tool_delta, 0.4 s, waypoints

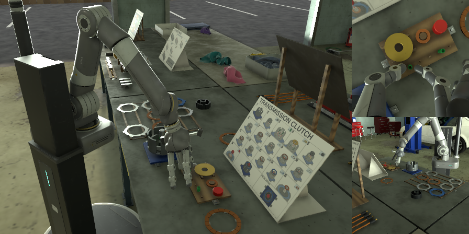R 50 706 961, 33 94 -8, -23 0 -97, 20, tips 0 -23 176, 30 124 157, 0 20 178, -30 124 157. Base. Camera 1601, 0 45 89, 100 0 0

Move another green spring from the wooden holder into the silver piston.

R498500505500500500498t500502500i500500500m500498500r500500500 B500500500
